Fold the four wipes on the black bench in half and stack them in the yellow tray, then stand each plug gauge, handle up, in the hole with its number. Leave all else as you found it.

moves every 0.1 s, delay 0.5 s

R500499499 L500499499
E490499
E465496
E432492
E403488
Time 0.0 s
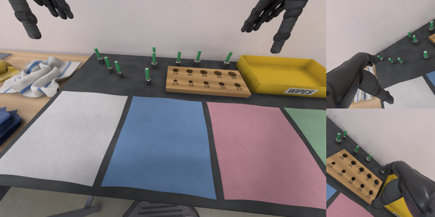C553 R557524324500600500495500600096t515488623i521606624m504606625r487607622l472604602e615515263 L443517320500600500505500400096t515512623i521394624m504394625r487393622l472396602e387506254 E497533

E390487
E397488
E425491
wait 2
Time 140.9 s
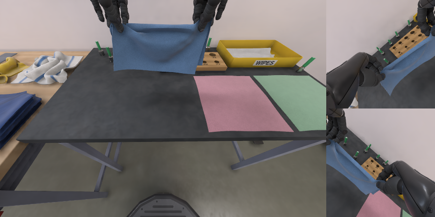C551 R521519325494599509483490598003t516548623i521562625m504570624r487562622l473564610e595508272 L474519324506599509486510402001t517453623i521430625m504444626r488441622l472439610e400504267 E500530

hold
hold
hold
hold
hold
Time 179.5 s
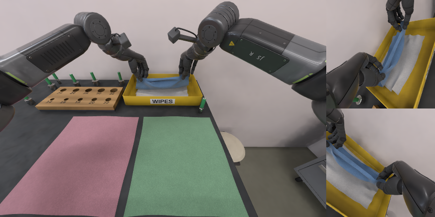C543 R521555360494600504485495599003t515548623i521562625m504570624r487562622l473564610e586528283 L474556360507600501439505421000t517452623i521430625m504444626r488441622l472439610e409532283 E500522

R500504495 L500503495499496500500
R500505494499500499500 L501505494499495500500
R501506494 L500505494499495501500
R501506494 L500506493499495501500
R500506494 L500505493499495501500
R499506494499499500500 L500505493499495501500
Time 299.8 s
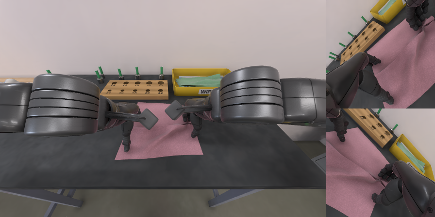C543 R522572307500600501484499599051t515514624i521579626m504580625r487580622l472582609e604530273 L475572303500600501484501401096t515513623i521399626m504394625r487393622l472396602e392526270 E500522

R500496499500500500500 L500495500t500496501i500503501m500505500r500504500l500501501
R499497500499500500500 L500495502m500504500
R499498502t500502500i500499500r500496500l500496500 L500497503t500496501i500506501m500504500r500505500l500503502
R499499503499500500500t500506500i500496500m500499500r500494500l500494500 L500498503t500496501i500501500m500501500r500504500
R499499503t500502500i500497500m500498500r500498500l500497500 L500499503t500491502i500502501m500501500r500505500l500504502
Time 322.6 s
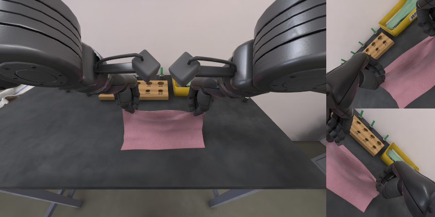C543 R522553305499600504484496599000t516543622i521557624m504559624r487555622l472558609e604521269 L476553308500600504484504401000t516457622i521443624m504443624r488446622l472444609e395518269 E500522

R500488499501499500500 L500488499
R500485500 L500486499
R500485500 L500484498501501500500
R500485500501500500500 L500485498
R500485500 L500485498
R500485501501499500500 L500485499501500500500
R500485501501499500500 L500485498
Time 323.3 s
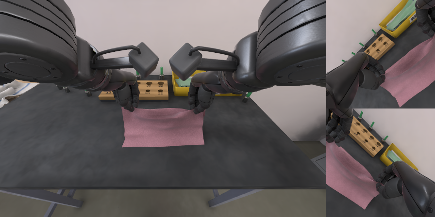C543 R522550306499600504484496599000t516543622i521557624m504559624r487555622l472558609e603520269 L476550308501600505484505401000t516457622i521443624m504443624r488446622l472444609e395517268 E500522

R500485500 L500485499501501500500
R500484500501499500500 L500485499
R500485502501499500500e499493497 L500485500501501500500e501494497
R501485504 L500484502e502493497
R501484506502500500500 L500484504502501499500
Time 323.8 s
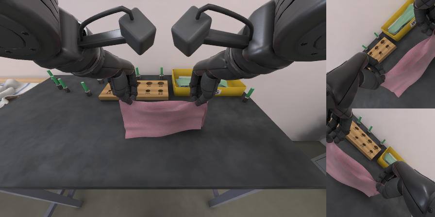C543 R522543306499600506483494598000t516543622i521557624m504559624r487555622l472558609e602517268 L477543308501600506483506402000t516457622i521443624m504443624r488446622l472444609e396515267 E500522

R500484507502499500500 L500485506
R500484507 L500484506502501500500
R500485506501499501500 L500484505502501500500
R500486505 L500486504
R500489504501499500500 L500489503
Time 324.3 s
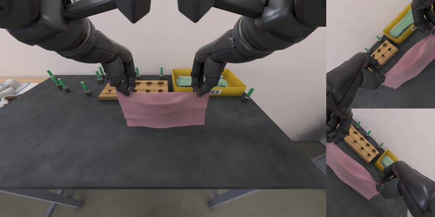C543 R522536308499600507482493598000t516543622i521557624m504559624r487555622l472558609e601514267 L476536308501600507482507402000t516457622i521443624m504443624r488446622l472444609e396512266 E500522

R500492503 L500492502
R500496501501500500500
hold
R500499499 L500499499
hold
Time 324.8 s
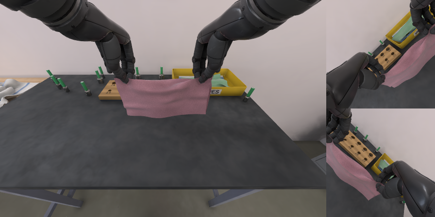C543 R522529311498600509481491598000t516543622i521557624m504559624r487555622l472558609e600512267 L476529311502600510480510403000t516457622i521443624m504443624r488446622l472444609e397510266 E500522

hold
B500499500
B502493500
B505482500
B509468500
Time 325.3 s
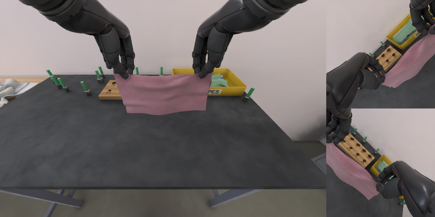C543 R522527312498600510480490597000t516543622i521557624m504559624r487555622l472558609e599512267 L476527312502599510480510403000t516457622i521443624m504443624r488446622l472444609e398510266 E500522

B513455500
B516445500
R502499499 B518439500
B518436500
B518438500
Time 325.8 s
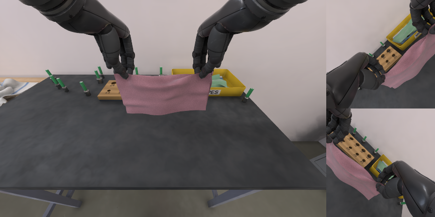C543 R522527312499599510480490597000t516543622i521557624m504559624r487555622l472558609e601512268 L477527312503599510480510403000t516457622i521443624m504443624r488446622l472444609e399510266 E500522

B517441500
B515449500
B512458500
B509471500
B505484500
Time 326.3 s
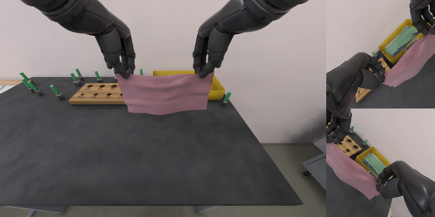C543 R522527312498600510480490598000t516543622i521557624m504559624r487555622l472558609e602512268 L477528312502600510480510402000t516457622i521443624m504443624r488446622l472444609e401510266 E500522

hold
hold
hold
hold
hold
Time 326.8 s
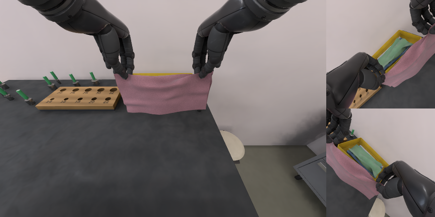C543 R522527312498600510480490597000t516543622i521557624m504559624r487555622l472558609e598511267 L476527312502600510480510402000t516457622i521443624m504443624r488446622l472444609e397509265 E500522

hold
hold
hold
hold
R499497503 L499497503
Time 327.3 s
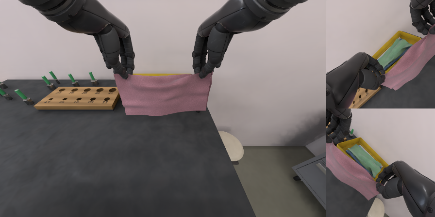C543 R522527312498600510480490597000t516543622i521557624m504559624r487555622l472558609e600512267 L477527312502599510480510403000t516457622i521443624m504443624r488446622l472444609e398510266 E500522

R498495507501500500500 L498495507501500500500
R496493513502499500500 L496493513
R495491517 L495491517502501500500
R495490519502499501500 L494490519502501499500
R494489519502499501500 L494489519503501499500
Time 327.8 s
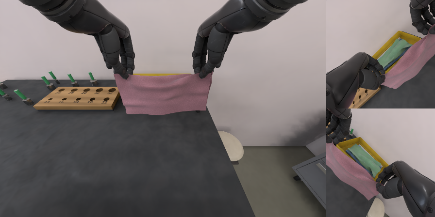C543 R522527312498600510480490597000t516543622i521557624m504559624r487555622l472558609e599512267 L477527312502599510480510403000t516457622i521443624m504443624r488446622l472444609e398510266 E500522

R494489518503499501500 L494489519
R495490519 L495490519503501500500
R497494522503499501500 L497494522503501500500
R499498525 L499498525503501500500
R500500527503499500500 L500500527502501500500e507503507
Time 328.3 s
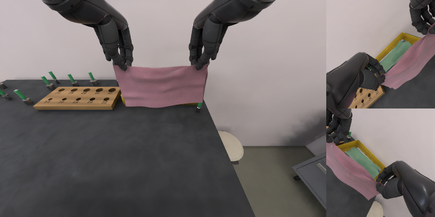C543 R520524320498599512479488597000t516543622i521557624m504559624r487555622l472558609e595511270 L474524320503599512479512403000t516457622i521443624m504443624r488446622l472444609e399511267 E500522

R501501528502499500500 L500501527502502499500
R501500528503498501500 L500500527502502499500
R500500527 L500501527502501499500
R500501527502499501500 L500500528502501500500
R500501527502499500500 L500501527503501500500
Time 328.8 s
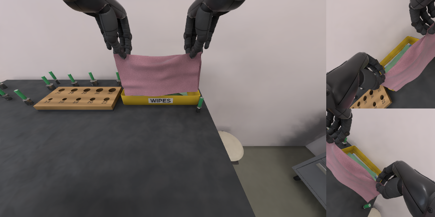C543 R518521330496599515478484596000t516543622i521557624m504559624r487555622l472558609e592512272 L473521330503599515478516404000t516457622i521443624m504443624r488446622l472444609e401512269 E500522

R501503524502499500500 L500503524502501500500
R500505521501498500500 L500505521501501499500
R500506519 L500506519500502500500
R500506518501499500500 L500506518e508505506
R500506518501499500500 L501506518501501500500e509503506
